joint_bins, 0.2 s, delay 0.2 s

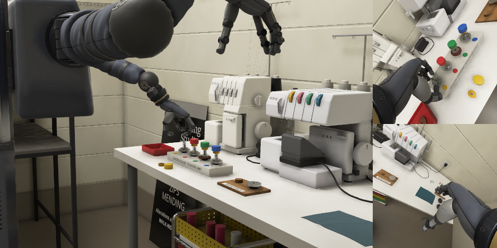R joints 92 91 -52 129 92 -92 39, 380 -363 1138, 0 0 -100, 100 0 0, 96, tips 15 -12 123, 21 106 124, 4 106 125, -13 107 122, -28 104 102. L joints 90 70 -114 107 64 -32 28, 526 308 829, 1 0 -100, -92 40 -1, 18, tips 17 -24 106, 17 -70 108, 6 -44 74, -10 -41 66, -21 -39 60. Torso joints 656. Base. Camera -169 -1252 1134, 42 90 -15, 91 -42 1

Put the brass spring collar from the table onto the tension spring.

128 128 128 128 128 128 128 255 128 128 128 128 128 128 128 128 128 128 128 128 128 128 128 121 131 124 135 128 136 112 48 128 128 128 128 128 128 128 128 128 128 128 128 128 128 128 128 128 128 128
